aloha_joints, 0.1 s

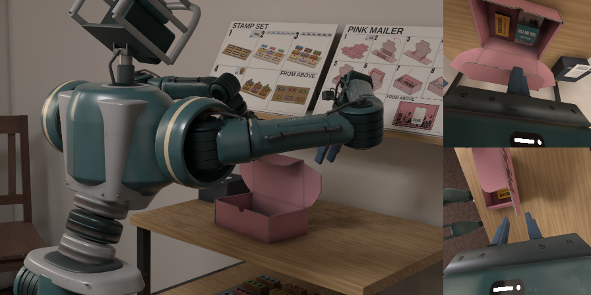R joints 99 43 -88 83 -67 82 -45, 529 -161 218, 3 41 -91, 100 -8 0, 34. L joints 98 24 -85 111 71 -90 81, 469 32 202, 47 -5 -88, 10 100 0, 0. Torso joints 341. Base. Camera -906 -1229 567, 69 70 -18, 71 -70 2
[1.702, 0.426, -1.488, 1.938, 1.247, -1.575, 1.407, 0.00, 1.736, 0.751, -1.535, 1.452, -1.163, 1.429, -0.778, 0.31, 0.341, 0.000, 0.000, 0.000]

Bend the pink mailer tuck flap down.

[1.654, 0.422, -1.526, 1.919, 1.185, -1.541, 1.411, 0.00, 1.737, 0.749, -1.535, 1.451, -1.163, 1.429, -0.778, 0.31, 0.341, 0.000, 0.000, 0.000]
